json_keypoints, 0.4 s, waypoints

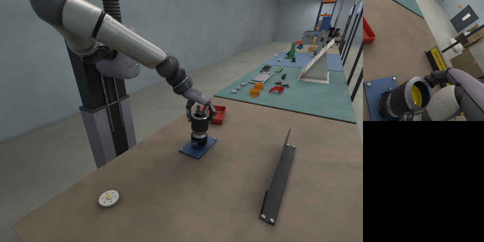R 509 -133 111, 0 0 -100, 93 37 0, 51, tips 13 8 105, 19 73 105, 5 70 105, -9 36 47. Base. Camera 734 -656 396, -44 77 -46, 88 48 -2
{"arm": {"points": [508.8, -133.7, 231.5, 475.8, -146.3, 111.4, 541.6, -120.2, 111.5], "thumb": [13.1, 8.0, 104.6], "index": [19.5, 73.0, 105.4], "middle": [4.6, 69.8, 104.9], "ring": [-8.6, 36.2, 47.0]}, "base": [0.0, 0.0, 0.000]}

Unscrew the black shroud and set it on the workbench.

{"arm": {"points": [539.9, -127.6, 281.5, 512.6, -133.9, 161.5, 567.0, -121.2, 161.5], "thumb": [13.2, 31.8, 100.6], "index": [18.4, 60.4, 104.6], "middle": [5.5, 59.8, 103.3], "ring": [-8.6, 36.3, 47.0]}, "base": [-0.2, -0.1, 0.000]}
